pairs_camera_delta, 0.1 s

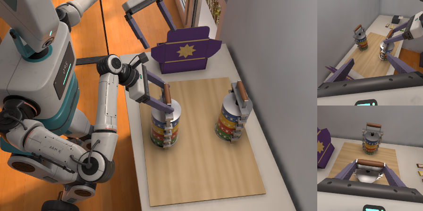R 31 -27 1131, 69 36 63, 11 81 -58, 95. L 4 -258 1203, 50 83 24, -72 55 -42, 128. Base. Camera 1176, 2 -58 -81

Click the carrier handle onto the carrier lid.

R: position x=-1 y=+2 z=+4 rotation rx=+0.0 ry=+0.0 rz=-0.1 grip=-10 | L: position x=+0 y=+0 z=+0 | base forward=+0 left=+0 turn_left=+0.0
